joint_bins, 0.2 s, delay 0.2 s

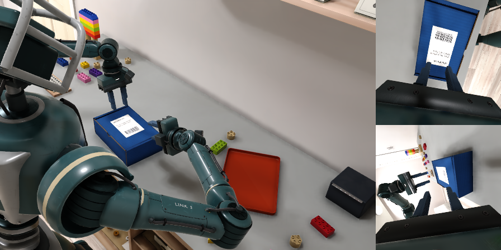R joints 61 35 -79 103 107 -29 46, 439 67 160, 7 92 -37, -4 -37 -93, 40. L joints 82 63 -84 104 92 -84 -54, 452 284 144, 2 -14 -99, -100 8 -3, 36. Torso joints 396. Base. Camera -180 -722 954, 55 57 -61, 73 -68 3

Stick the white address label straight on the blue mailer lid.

127 128 128 127 128 128 127 93 129 138 135 114 131 119 105 84 129 128 128 128
